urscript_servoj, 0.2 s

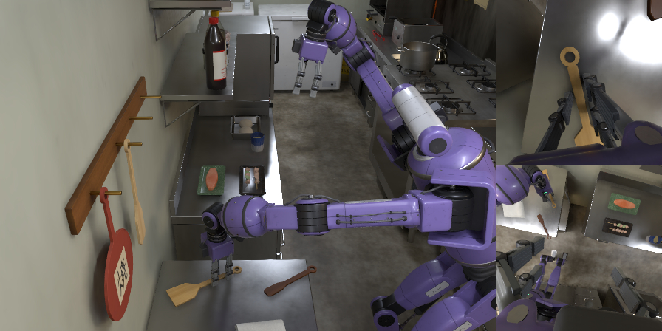R joints 169 88 -90 97 -59 115 -131, 465 -255 581, 20 1 -98, 0 -100 -1, 128. L joints 115 28 -106 42 -67 68 -114, 745 23 21, 0 0 -100, -52 86 0, 27. Torso joints 400. Camera 643 1163 1132, 0 -86 -51, -100 0 -1
servoj([2.9517, 1.5428, -1.5680, 1.6997, -1.0309, 2.0110, -2.2825]) # right
rq_move(0) # right
servoj([2.0106, 0.4833, -1.8488, 0.7329, -1.1675, 1.1831, -1.9839]) # left
rq_move(202) # left
set_torso([0.400])

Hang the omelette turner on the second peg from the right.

servoj([2.0085, 0.4836, -1.8495, 0.7337, -1.1686, 1.1805, -1.9837]) # left
rq_move(255) # left
